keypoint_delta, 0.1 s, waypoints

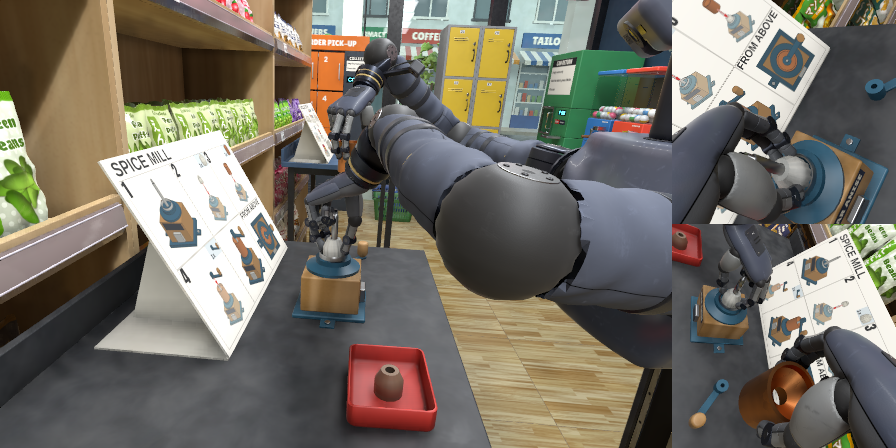R 40 120 874, 0 100 -1, -62 0 -78, 51, tips 16 14 124, 23 80 125, 6 80 125, -10 43 56, -22 42 51. L 9 245 656, 0 100 0, 80 0 -61, 27, tips 15 -26 125, 23 -67 125, 6 -68 126, -10 -43 56, -22 -42 51. Base. Camera 1198, 1 31 95, 100 -4 0

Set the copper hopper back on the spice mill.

R499499498492500491511501514t500514498i500492499m500494498r500500500l501499501 L499496499491500508511500493t500501500i500499500m500499500r500501500l501501501 B500500500
